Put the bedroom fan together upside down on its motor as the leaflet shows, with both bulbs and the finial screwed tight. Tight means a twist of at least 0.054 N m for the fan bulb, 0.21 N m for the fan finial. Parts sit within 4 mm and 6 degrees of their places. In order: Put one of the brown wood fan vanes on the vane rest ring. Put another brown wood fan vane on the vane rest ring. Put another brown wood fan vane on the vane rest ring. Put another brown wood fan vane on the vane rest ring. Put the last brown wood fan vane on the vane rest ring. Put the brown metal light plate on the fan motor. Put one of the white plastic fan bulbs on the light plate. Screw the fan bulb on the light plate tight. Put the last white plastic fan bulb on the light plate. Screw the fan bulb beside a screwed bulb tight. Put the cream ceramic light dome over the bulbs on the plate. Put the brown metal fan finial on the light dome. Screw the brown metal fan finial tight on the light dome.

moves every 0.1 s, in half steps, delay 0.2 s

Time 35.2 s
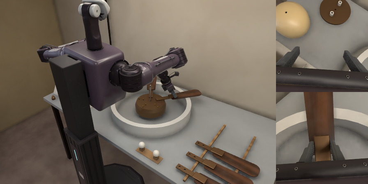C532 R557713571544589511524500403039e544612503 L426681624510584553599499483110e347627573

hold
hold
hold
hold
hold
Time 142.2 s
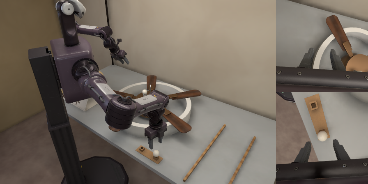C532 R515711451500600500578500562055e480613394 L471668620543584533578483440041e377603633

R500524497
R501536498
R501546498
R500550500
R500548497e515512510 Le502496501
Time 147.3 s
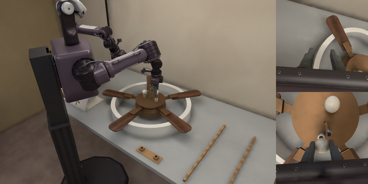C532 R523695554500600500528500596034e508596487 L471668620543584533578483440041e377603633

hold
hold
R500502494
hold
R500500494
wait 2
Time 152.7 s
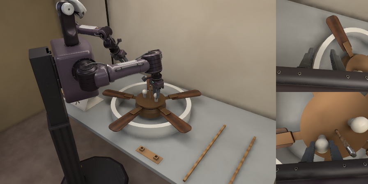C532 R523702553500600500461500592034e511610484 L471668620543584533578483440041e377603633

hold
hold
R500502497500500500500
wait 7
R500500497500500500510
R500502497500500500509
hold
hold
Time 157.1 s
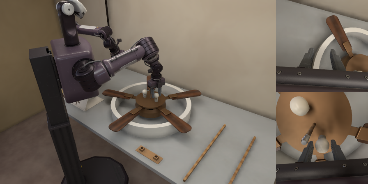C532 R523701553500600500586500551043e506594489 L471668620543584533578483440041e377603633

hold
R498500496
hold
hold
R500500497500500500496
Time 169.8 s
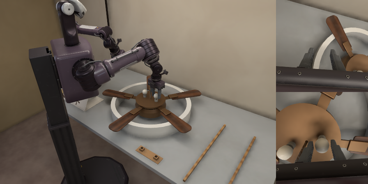C532 R523702553500600500583499444043e507595490 L471668620543584533578483440041e377603633

R497502497500396500500e499500502
R497502497500396500500e500502500
R500500497500396500500e497496503
R500500497500396500500e497496503
R497500497500396500500e500502500
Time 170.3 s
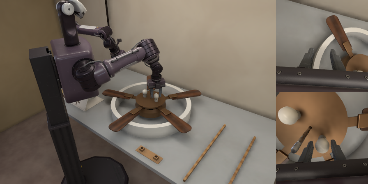C532 R523702553500600500592500540043e507595490 L471668620543584533578483440041e377603633

R497502497500396500500
R500502497500424500500
R500500497500466500500
hold
R500502497500500500488
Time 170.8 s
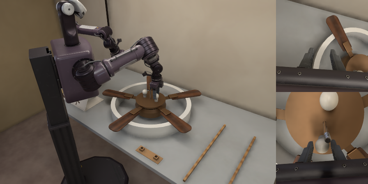C532 R523702553500600500540500592043e506593491 L471668620543584533578483440041e377603633

hold
hold
hold
hold
hold
hold
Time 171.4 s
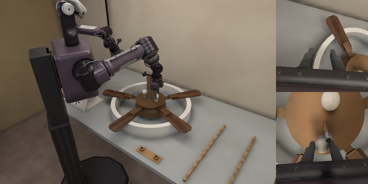C532 R523702553500600500540500592034e506593491 L471668620543584533578483440041e377603633

R497500497500528500496
R497500497500570500500
R500502497503594500500
R500502497501600498500
R500502497500602500500
R500502497500600500500
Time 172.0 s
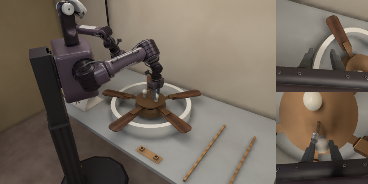C532 R523703553500600500582500558034e508598488 L471668620543584533578483440041e377603633

R498502499501600498500
R498502499500602500500
R500502497500602500500
R500502497501600498500
R498502496501600498500e501506498
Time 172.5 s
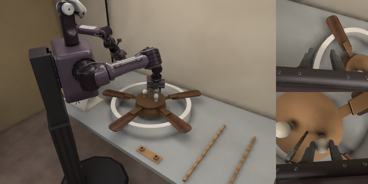C532 R523703553500600500593500464034e511607485 L471668620543584533578483440041e377603633

R498502496500602500500e498494506
R498502499500602500500e498496506
R498502499500602500500e498498506
R498502499500600500500e499502504
R498502499500602500500e499502504
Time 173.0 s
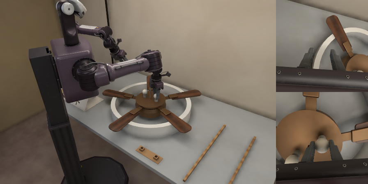C532 R523703553500600500523500403034e511607485 L471668620543584533578483440041e377603633

R498502499500602500500e498496506
R498502499500600500500e498498506
R498502496500574500500
R500502497500534500500
R500502500
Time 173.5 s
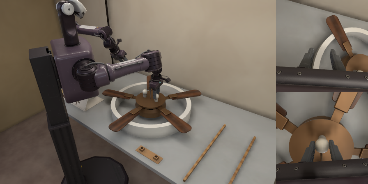C532 R523703553500600499435499424035e511608485 L471668620543584533578483440041e377603633

hold
R498502499500500500500
hold
hold
hold
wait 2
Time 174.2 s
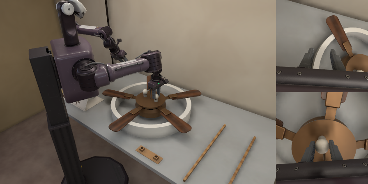C532 R523703553500600499429499429034e511608485 L471668620543584533578483440041e377603633

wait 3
R500500497500500500510
R500500497500500500509
hold
hold
R497502497
R497502497
hold
hold
R500490500
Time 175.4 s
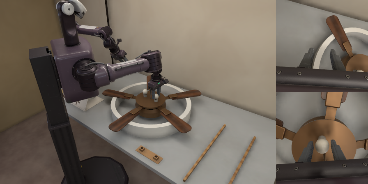C532 R523703553500600499429499429043e511608485 L471668620543584533578483440041e377603633

R502478501503502500500e498476499
R503460505505502497500e497460497
R508446509508500494500e497456495
R517438523515500486500e500464484
R530440536523500480500e502472476
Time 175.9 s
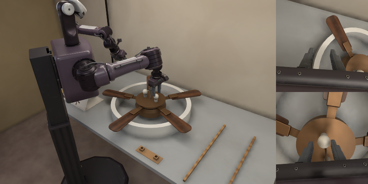C532 R524694555502600502429503430043e511601484 L471668620543584533578483440041e377603633

R537452545529500475500e504480474
R539466549531500474500
R530478539525500480500
R519488524517500486500e506512487
R509496511
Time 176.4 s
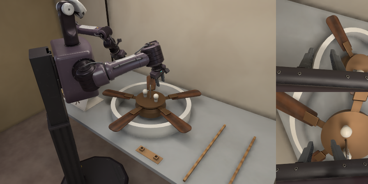C532 R533682567523594526433534434043e512597477 L471668620543584533578483440041e377603633

R502500501
R498500499501500498500
hold
hold
hold
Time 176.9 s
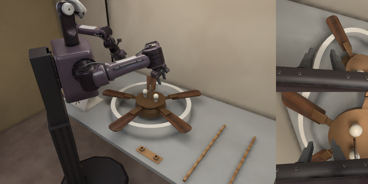C532 R534681569526592530434539436043e512599476 L471668620543584533578483440041e377603633

B500503507
B501507518
R497500500 B502512531
B503517543
B503522553
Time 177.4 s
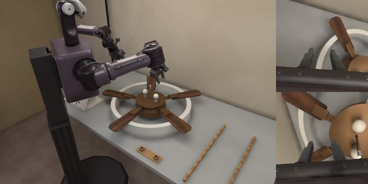C532 R530681577524592531437539433043e513599485 L464668626541584536581484444041e370603634

B503525561
B503528568
B503529572
B503530574
B503529574
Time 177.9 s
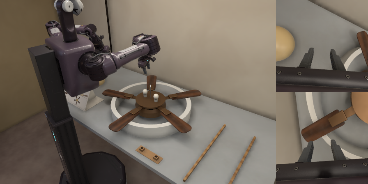C532 R503681620516592536455539419043e509599525 L427668651532584544592483466041e334604636

B503528571
B502526565
B502524558
B502520550
B502515539
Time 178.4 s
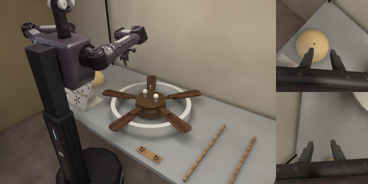C532 R463681656506592538478539411043e493599566 L381668666519584551598483491041e296603628

B502510527
B501505514
hold
hold
hold
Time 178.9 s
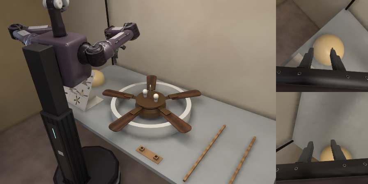C532 R448681666503592539486539409043e486599579 L366668669515584553599483499041e284603623

hold
hold
R489510498498502502500 L498510502497496497500
R476522495497506507540 L500520508492490492540
R456536495498512509540 L500534516484480485540e501516504
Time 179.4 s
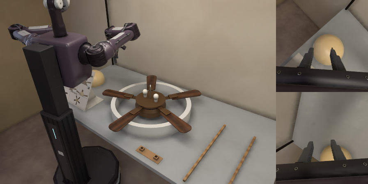C532 R447682666502592538485538409043e486599579 L366669669515584552598482501041e284604622

R438550495495516513540 L497546525477472480540e501522506
R421564497494518518540 L495560534472466475540
R413572494492520518540 L494566540469460472540
R419566493491520516540 L496568540468456474540
R429556495495518515540 L496568538466456477500
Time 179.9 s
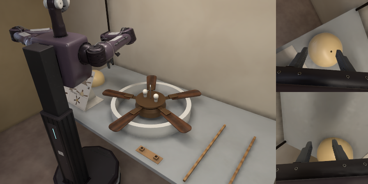C532 R429697665495594533466530411064e477610586 L365683677520591537588467534085e284608623

R452540496496512511532 L496568538464456477500
R471526496497508507500 L496566538465456479500
R487512497 L497560533468460484500
L498550529473466488500
R501500496 L498534521480476492500
